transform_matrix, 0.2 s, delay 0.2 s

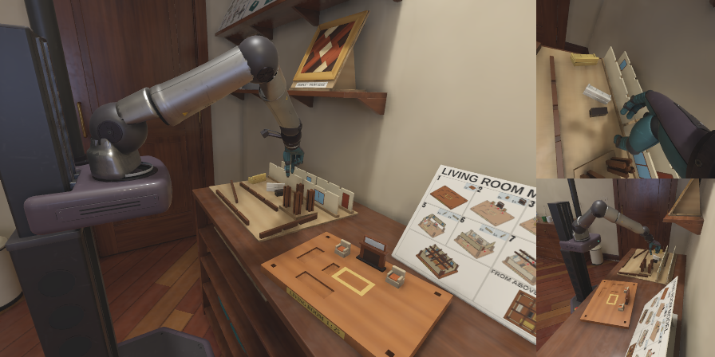R 652 182 138, 0 0 -100, 67 74 0, 40, tips 15 19 125, 24 74 125, 6 74 125, -10 40 66, -22 39 60. Base. Camera 71 -690 460, 46 83 -32, 88 -48 2
matrix: -0.739 0.674 0.000 0.652 0.674 0.739 0.000 0.182 0.000 0.001 -1.000 0.138; gripper: 0.040; thumb: 0.015 0.019 0.125; index: 0.024 0.074 0.125; middle: 0.006 0.074 0.125; ring: -0.010 0.040 0.066; little: -0.022 0.039 0.060
base: 0.000 0.000 0.000

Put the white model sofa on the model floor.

matrix: -0.820 0.572 0.005 0.660 0.572 0.820 0.001 0.285 -0.004 0.003 -1.000 0.112; ring: -0.010 0.040 0.065; little: -0.021 0.039 0.060
